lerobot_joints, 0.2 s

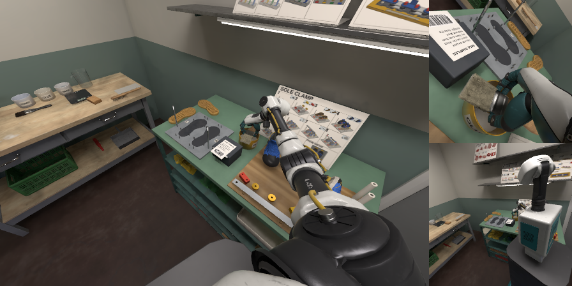R joints 37 43 58 61 -75 -54, 531 -535 89, 4 -6 -100, 86 51 1, 46, tips 15 14 124, 24 75 125, 6 75 125, -10 43 56, -22 42 51. Torso joints 415. Base. Head -30 45. Camera 65 -47 670, 61 -35 -71, -50 -87 0
{"j1.pos": 36.7, "j2.pos": 43.0, "j3.pos": 58.4, "j4.pos": 61.2, "j5.pos": -75.2, "j6.pos": -54.2, "grip.pos": 48, "thumb_x.pos": 14.8, "thumb_y.pos": 14.0, "thumb_z.pos": 124.5, "index_x.pos": 23.9, "index_y.pos": 74.9, "index_z.pos": 125.2, "middle_x.pos": 5.9, "middle_y.pos": 75.2, "middle_z.pos": 125.3, "ring_x.pos": -10.0, "ring_y.pos": 43.1, "ring_z.pos": 56.2, "little_x.pos": -22.0, "little_y.pos": 42.1, "little_z.pos": 50.9, "t1.pos": 414.7, "forward.pos": 0.0, "left.pos": 0.0, "turn_left.pos": 0.0, "pan.pos": -30.0, "tilt.pos": 44.9}

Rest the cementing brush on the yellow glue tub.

{"j1.pos": 36.7, "j2.pos": 43.1, "j3.pos": 58.6, "j4.pos": 61.2, "j5.pos": -75.3, "j6.pos": -54.0, "grip.pos": 53, "thumb_x.pos": 14.8, "thumb_y.pos": 11.0, "thumb_z.pos": 124.4, "index_x.pos": 23.9, "index_y.pos": 78.9, "index_z.pos": 125.2, "middle_x.pos": 5.9, "middle_y.pos": 79.2, "middle_z.pos": 125.3, "ring_x.pos": -10.1, "ring_y.pos": 43.3, "ring_z.pos": 56.1, "little_x.pos": -21.6, "little_y.pos": 42.1, "little_z.pos": 50.8, "t1.pos": 414.7, "forward.pos": -0.1, "left.pos": 0.1, "turn_left.pos": 0.0, "pan.pos": -29.9, "tilt.pos": 44.9}
